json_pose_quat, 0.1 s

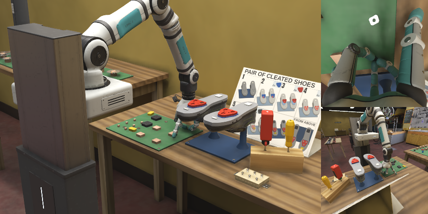R 610 31 7, 0 0 -100, 44 -90 0, 10, tips 0 -12 132, 103 -34 138, 8 11 132, -8 11 132, -107 -34 135. Base. Camera -801 -1197 809, 66 66 -35, 70 -71 -2
{"arm": {"position": [0.610, 0.031, 0.007], "rotation": [0.001, -0.975, -0.223, 0.001], "gripper": 0.010, "thumb": [0.000, -0.012, 0.132], "index": [0.103, -0.034, 0.138], "middle": [0.008, 0.011, 0.132], "ring": [-0.008, 0.011, 0.132], "little": [-0.107, -0.034, 0.135]}, "base": [0.000, 0.000, 0.000]}

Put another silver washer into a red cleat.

{"arm": {"position": [0.610, 0.030, 0.051], "rotation": [0.001, -0.977, -0.213, 0.001], "gripper": 0.007, "thumb": [0.000, -0.011, 0.132], "index": [0.108, -0.035, 0.133], "middle": [0.007, 0.010, 0.132], "ring": [-0.007, 0.010, 0.132], "little": [-0.107, -0.035, 0.134]}}
